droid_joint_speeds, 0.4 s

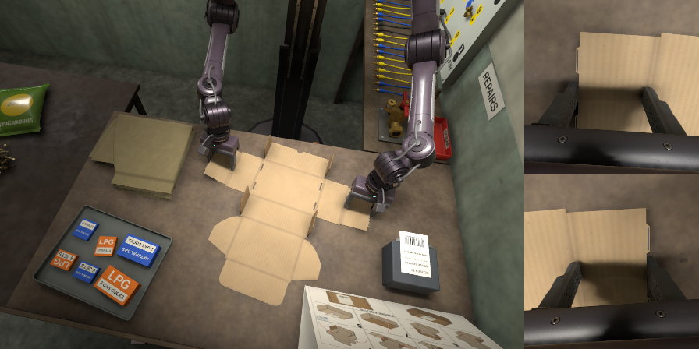R joints 3 6 -7 82 -23 -74 39, 489 -190 16, 16 2 -99, -16 -99 -4, 70. L joints 30 23 -22 52 -55 -50 53, 567 268 15, 15 -6 -99, -17 -98 4, 71. Torso joints 916. Base. Camera 969 7 857, -48 -6 -87, -18 98 3

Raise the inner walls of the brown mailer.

[0.07, 0.14, -0.33, 0.06, 0.22, -0.17, 0.13, 0.37, -0.04, 0.01, -0.09, 0.22, 0.06, -0.24, 0.13, 0.36, 0.000, 0.000, 0.000, 0.000]
